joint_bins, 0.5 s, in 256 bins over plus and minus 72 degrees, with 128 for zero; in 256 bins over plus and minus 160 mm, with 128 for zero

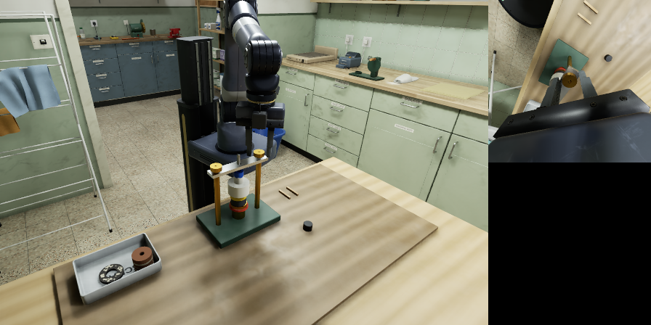R joints 38 27 71 0 82 16, 428 -287 1027, 0 0 -100, 81 58 0, 38. Torso joints 436. Base. Camera 849 -804 1360, -59 65 -48, 73 68 1

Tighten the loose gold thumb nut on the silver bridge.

128 128 128 128 128 23 87 128 128 128 128
